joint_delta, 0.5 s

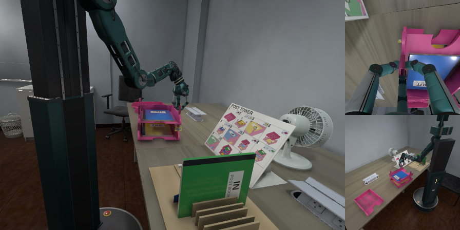R joints -73 27 83 -33 -88 -109, 268 464 958, -5 17 -99, -100 -2 5, 11, tips 0 -14 153, 11 6 151, -13 7 152. Torso joints 789. Base. Camera 584 -561 1211, -32 91 -27, 94 35 7

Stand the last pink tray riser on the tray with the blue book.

R500498487500513508489t500515492i489494494m508495496 B500500500
